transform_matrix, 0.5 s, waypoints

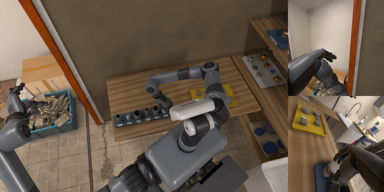R 372 -216 85, 0 1 -100, -93 -37 -1, 44, tips 16 16 124, 26 77 125, 6 77 125, -13 41 64. L 567 373 571, 51 -53 -67, -86 -37 -36, 96, tips 17 13 122, 29 -106 123, 6 -107 125, -18 -107 121. Camera -19 228 1208, 42 -29 -86, -59 -80 -2
right matrix: 0.371 -0.928 0.004 0.372 -0.928 -0.371 0.009 -0.216 -0.007 -0.007 -1.000 0.085; gripper: 0.044; thumb: 0.016 0.016 0.124; index: 0.026 0.077 0.125; middle: 0.006 0.077 0.125; ring: -0.013 0.041 0.064
left matrix: 0.061 -0.858 0.510 0.567 -0.760 -0.371 -0.533 0.373 0.647 -0.355 -0.675 0.571; gripper: 0.096; thumb: 0.017 0.013 0.122; index: 0.029 -0.106 0.123; middle: 0.006 -0.107 0.125; ring: -0.018 -0.107 0.121

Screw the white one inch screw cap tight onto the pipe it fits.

right matrix: 0.993 -0.119 0.005 0.372 -0.119 -0.993 0.004 -0.216 0.005 -0.004 -1.000 0.087; middle: 0.006 0.076 0.124; ring: -0.013 0.040 0.067
left matrix: 0.060 -0.858 0.510 0.567 -0.760 -0.370 -0.534 0.372 0.647 -0.356 -0.674 0.571
